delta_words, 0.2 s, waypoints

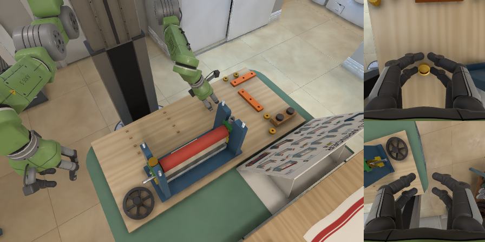R -324 537 197, 0 100 0, -94 0 -33, 33, tips 18 -25 147, 18 24 146, -18 24 147, -18 -24 146. L 105 745 587, 42 91 8, 40 -11 -91, 5, tips 19 13 143, 18 -8 142, -18 -20 146, -18 20 146. Base. Camera 800, -2 83 55, 100 3 0

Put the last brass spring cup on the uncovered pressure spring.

R near 1 tipaway 0 close 1t500500500i500500500m500500500r500500500 L right 10 up 7 near 9 tipaway 6 cw 5 tipright 17 close 1t500500500i500500500m500512497r500488497 B500499500
